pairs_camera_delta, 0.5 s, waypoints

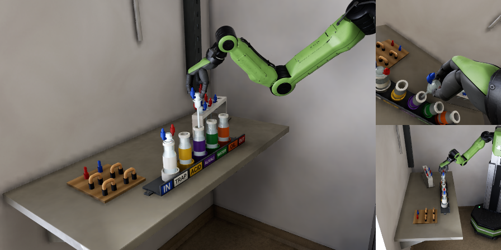R 37 -110 1201, 2 95 32, -80 -18 58, 17, tips 16 31 124, 24 65 125, 6 61 124, -10 43 56. Base. Camera 1344, -4 -94 -33

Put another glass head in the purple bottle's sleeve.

position x=+4 y=+62 z=+24 rotation rx=-1.0 ry=+0.1 rz=+1.6 grip=-15 thumb thumb_x=+2 thumb_y=+18 thumb_z=-6 index index_x=-2 index_y=-12 index_z=-4 middle middle_x=+0 middle_y=-6 middle_z=-2 ring ring_x=+0 ring_y=-1 ring_z=+1 | base forward=+0 left=+0 turn_left=+0.0
